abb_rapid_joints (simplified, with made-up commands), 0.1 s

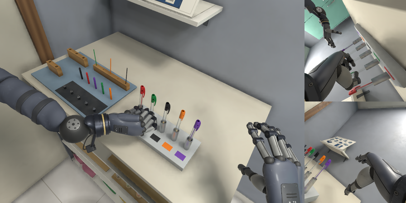R joints 11 61 -39 94 27 38 29, 542 -253 180, 68 60 -42, 31 28 91, 96, tips 15 -12 123, 21 106 124, 4 106 125, -13 107 122, -28 104 102. L joints 38 36 -88 106 -59 -43 21, 524 29 107, 99 6 -11, -6 100 0, 8, tips 18 -30 106, 18 -63 108, 6 -43 74, -10 -40 66, -21 -39 60. Torso joints 816. Base. Camera 214 -182 553, 58 38 -72, 61 -79 8
T_ROB_R: MoveAbsJ [11.0,60.8,-39.2,93.6,26.5,38.0,29.2], v10, fine, tool0;
T_ROB_R: g_MoveTo 96.0;
T_ROB_R: Set_thumb [15.0,-12.1,123.1];
T_ROB_R: Set_index [21.1,105.7,124.2];
T_ROB_R: Set_middle [4.0,106.4,125.3];
T_ROB_R: Set_ring [-12.5,106.7,121.6];
T_ROB_R: Set_little [-28.2,104.4,102.2];
T_ROB_L: MoveAbsJ [37.7,36.2,-88.1,105.8,-58.7,-42.7,20.5], v10, fine, tool0;
T_ROB_L: g_MoveTo 8.0;
T_ROB_L: Set_thumb [17.6,-30.3,106.4];
T_ROB_L: Set_index [18.0,-63.5,107.6];
T_ROB_L: Set_middle [6.3,-43.2,73.8];
T_ROB_L: Set_ring [-9.9,-40.2,66.0];
T_ROB_L: Set_little [-20.9,-39.3,59.6];
Set_torso [816.2];
Set_base [0.0,0.0,0.0];

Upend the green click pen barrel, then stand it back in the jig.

T_ROB_R: Set_thumb [14.9,-12.0,123.1];
T_ROB_R: Set_index [21.1,105.6,124.3];
T_ROB_R: Set_middle [3.9,106.3,125.3];
T_ROB_R: Set_ring [-12.6,106.7,121.6];
T_ROB_R: Set_little [-28.2,104.3,102.2];
T_ROB_L: MoveAbsJ [38.8,35.6,-87.1,103.5,-58.2,-40.8,21.5], v100, fine, tool0;
T_ROB_L: g_MoveTo 8.5;
T_ROB_L: Set_thumb [17.6,-30.2,106.4];
T_ROB_L: Set_middle [6.3,-43.2,74.0];
T_ROB_L: Set_ring [-10.0,-40.2,66.0];
T_ROB_L: Set_little [-20.6,-39.3,59.7];
Set_base [0.1,0.0,0.0];
